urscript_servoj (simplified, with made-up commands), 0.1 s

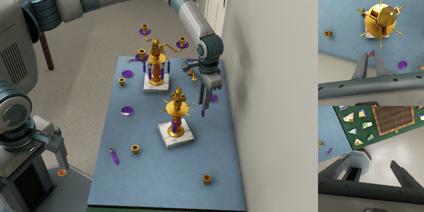R joints 109 47 -87 122 -70 97 -103, 477 -211 1180, 0 0 -100, 0 -100 0, 128. L joints 99 60 -115 96 92 -71 -92, 598 443 939, 2 -1 -100, -81 59 -2, 21. Torso joints 766. Base. Camera 893 -414 1821, -35 61 -71, 87 50 0
right: servoj([1.9085, 0.8167, -1.5226, 2.1347, -1.2168, 1.6911, -1.7955])
right: rq_move(0)
left: servoj([1.7193, 1.0559, -2.0082, 1.6764, 1.6076, -1.2358, -1.6002])
left: rq_move(213)
set_torso([0.766])
set_base([0.000, 0.000, 0.0000])

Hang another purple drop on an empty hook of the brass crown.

right: servoj([1.9079, 0.8160, -1.5234, 2.1325, -1.2182, 1.6918, -1.7972])
left: servoj([1.7146, 1.1252, -2.0132, 1.7391, 1.5818, -1.2432, -1.6889])
left: rq_move(215)
set_base([0.000, 0.000, -0.0004])
